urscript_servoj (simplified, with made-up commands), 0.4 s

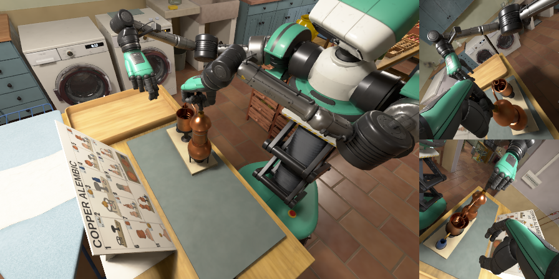R joints 83 58 -34 64 101 -110 -70, 541 -413 251, -1 2 -100, 17 99 2, 40, tips 15 20 124, 24 74 126, 7 74 125, -10 40 66, -22 39 60. L joints 112 -1 -77 69 104 -69 -19, 480 -211 280, 0 0 -100, 0 100 0, 0, tips 21 -44 81, 17 -48 125, 6 -43 75, -10 -40 66, -22 -39 60. Torso joints 157. Camera 818 180 694, -48 -49 -73, -75 66 5
right: servoj([1.4473, 1.0103, -0.5979, 1.1102, 1.7688, -1.9159, -1.2247])
right: rq_move(149)
right: set_thumb([0.015, 0.020, 0.124])
right: set_index([0.024, 0.074, 0.126])
right: set_middle([0.007, 0.074, 0.125])
right: set_ring([-0.010, 0.040, 0.066])
right: set_little([-0.022, 0.039, 0.060])
left: servoj([1.9461, -0.0212, -1.3467, 1.2098, 1.8216, -1.2068, -0.3369])
left: rq_move(255)
left: set_thumb([0.021, -0.044, 0.081])
left: set_index([0.017, -0.048, 0.125])
left: set_middle([0.006, -0.043, 0.075])
left: set_ring([-0.010, -0.040, 0.066])
left: set_little([-0.022, -0.039, 0.060])
set_torso([0.157])

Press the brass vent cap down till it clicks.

right: rq_move(148)
right: set_little([-0.021, 0.039, 0.060])
left: servoj([1.9347, -0.0180, -1.3518, 1.2182, 1.8137, -1.1982, -0.3362])
left: rq_move(254)
left: set_thumb([0.022, -0.045, 0.081])
left: set_index([0.017, -0.048, 0.124])
left: set_middle([0.006, -0.043, 0.074])
left: set_little([-0.022, -0.039, 0.061])
